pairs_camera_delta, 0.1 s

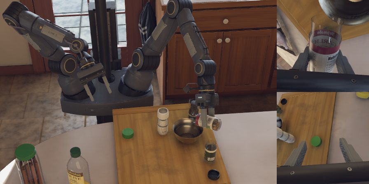R -157 10 1804, 41 91 -7, -91 41 -8, 69. L 279 128 1731, 4 100 -3, 60 0 80, 49. Camera 1303, -2 -80 -60

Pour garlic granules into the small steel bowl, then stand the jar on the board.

R: position x=+0 y=+0 z=+0 | L: position x=-3 y=-4 z=+0 rotation rx=-3.2 ry=+2.9 rz=-3.8 grip=-10
